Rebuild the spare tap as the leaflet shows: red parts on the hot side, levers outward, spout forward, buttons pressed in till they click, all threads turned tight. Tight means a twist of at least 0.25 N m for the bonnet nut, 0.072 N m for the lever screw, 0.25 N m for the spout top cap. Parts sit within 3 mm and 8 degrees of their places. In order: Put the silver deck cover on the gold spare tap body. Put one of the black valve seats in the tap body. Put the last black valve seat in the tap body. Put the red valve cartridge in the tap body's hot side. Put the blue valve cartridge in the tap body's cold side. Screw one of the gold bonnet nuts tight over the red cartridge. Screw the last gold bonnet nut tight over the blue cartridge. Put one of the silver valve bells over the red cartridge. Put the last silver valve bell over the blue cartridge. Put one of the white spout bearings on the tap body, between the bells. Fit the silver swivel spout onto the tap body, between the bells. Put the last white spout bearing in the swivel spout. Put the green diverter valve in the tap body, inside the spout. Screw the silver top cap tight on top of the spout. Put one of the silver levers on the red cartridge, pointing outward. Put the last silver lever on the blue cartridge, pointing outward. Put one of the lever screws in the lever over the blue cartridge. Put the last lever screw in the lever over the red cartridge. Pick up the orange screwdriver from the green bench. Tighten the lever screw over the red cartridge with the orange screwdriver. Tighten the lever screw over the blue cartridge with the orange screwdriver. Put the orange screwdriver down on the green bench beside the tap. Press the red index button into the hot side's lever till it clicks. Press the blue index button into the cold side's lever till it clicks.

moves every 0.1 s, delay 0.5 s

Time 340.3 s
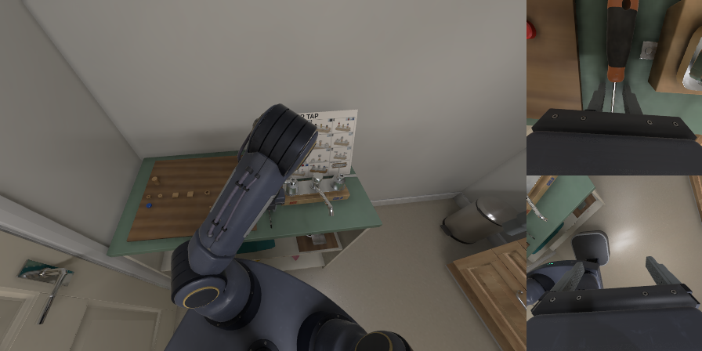C552 R616577274500600500590500457110e572534211 L505680345500600501600500510030e506552309 E525552

hold
hold
L499491500
L499480500
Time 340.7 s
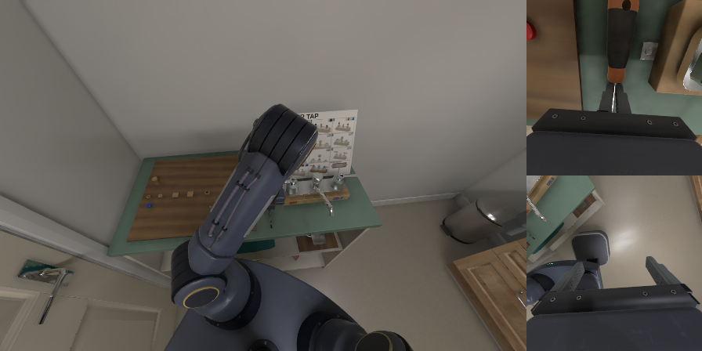C552 R616577274500600500590500457110e572534211 L505680345500600500600500510005e507552309 E525552

L500465498
L501453498
L502446497e487477458
L504447496500501500500e486481460
L505455496500503500500
L504468496501507500500
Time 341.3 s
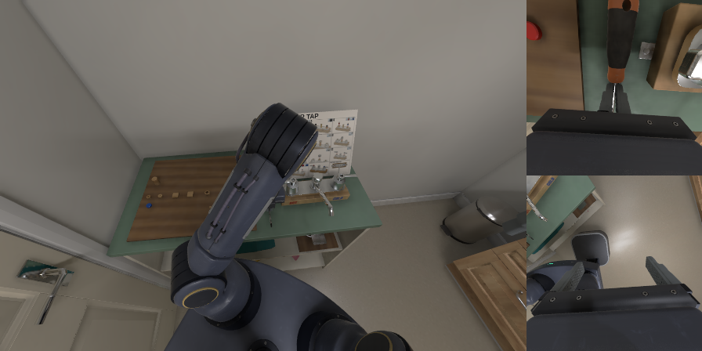C552 R616577274500600500590500457110e572534211 L505677345500600500600500510005e505550306 E525552

L504477497504517500500
L505483497506526500500
L505485498506530499500
L505486497506532498500
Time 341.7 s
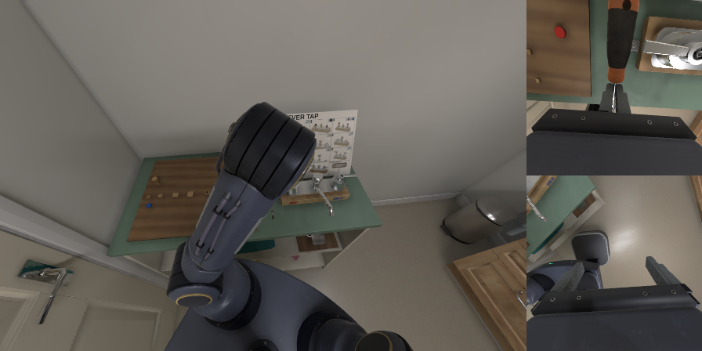C552 R616577274500600500590500457110e572534211 L506658344500600501600500510005e499540289 E525552

L505488497506531498500
L506489496506531497500e471493498
L507490496506532496500
R498499500 L507491495505532496500
